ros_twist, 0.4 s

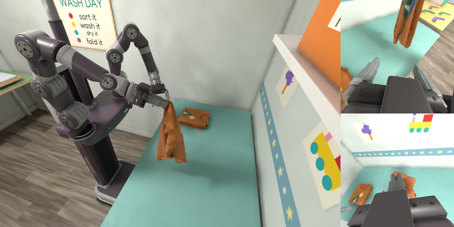R 482 -98 1293, 88 24 -40, 27 -96 0, 2. L 353 171 1088, 47 -65 -59, -80 -60 1, 94. Base. Camera 673 -588 1662, -25 74 -63, 95 32 0

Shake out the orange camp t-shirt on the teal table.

right_twist: {linear: {x: -0.004, y: 0.003, z: 0.075}, angular: {x: 0.00, y: 0.01, z: 0.02}}
right_gripper: {position: 0.000}
left_twist: {linear: {x: 0.000, y: 0.000, z: 0.000}, angular: {x: 0.00, y: 0.00, z: 0.00}}
left_gripper: {position: 0.094}
cmd_vel: {linear: {x: 0.000, y: 0.000}, angular: {z: 0.000}}
